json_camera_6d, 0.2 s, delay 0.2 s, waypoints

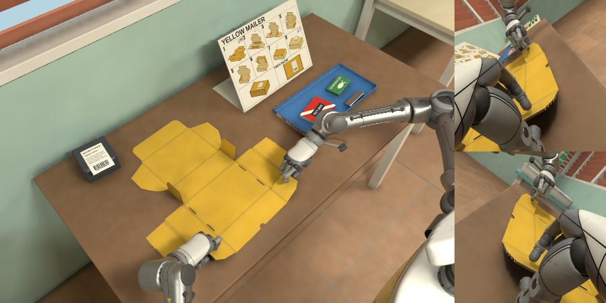R 213 95 1308, -26 75 61, -72 27 -64, 13, tips 16 30 122, 18 72 124, 7 47 80, -11 44 71. L -48 304 1147, 23 36 90, -60 78 -17, 13, tips 16 -30 122, 18 -72 124, 7 -47 80, -11 -43 71. Base. Camera 1901, 0 -61 -79
{"right": {"position": [0.213, 0.095, 1.308], "rotation": [0.646, 0.599, -0.474, -0.719, 0.270, -0.640], "gripper": 0.013, "thumb": [0.016, 0.030, 0.122], "index": [0.018, 0.072, 0.124], "middle": [0.007, 0.047, 0.080], "ring": [-0.011, 0.044, 0.071]}, "left": {"position": [-0.048, 0.304, 1.147], "rotation": [0.768, 0.504, -0.395, -0.599, 0.784, -0.166], "gripper": 0.013, "thumb": [0.016, -0.030, 0.122], "index": [0.018, -0.072, 0.124], "middle": [0.007, -0.047, 0.080], "ring": [-0.011, -0.043, 0.071]}, "base": [0.000, 0.000, 0.000]}

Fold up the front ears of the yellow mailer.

{"right": {"position": [0.214, 0.099, 1.314], "rotation": [0.645, 0.602, -0.471, -0.719, 0.269, -0.641], "gripper": 0.014, "thumb": [0.016, 0.029, 0.122], "index": [0.017, 0.072, 0.124], "middle": [0.007, 0.047, 0.081], "ring": [-0.011, 0.043, 0.071]}, "left": {"position": [-0.048, 0.308, 1.153], "rotation": [0.769, 0.504, -0.393, -0.598, 0.785, -0.162], "gripper": 0.014, "thumb": [0.016, -0.029, 0.122], "index": [0.018, -0.072, 0.124], "middle": [0.006, -0.047, 0.080], "ring": [-0.010, -0.043, 0.071]}, "base": [0.000, 0.001, -0.001]}
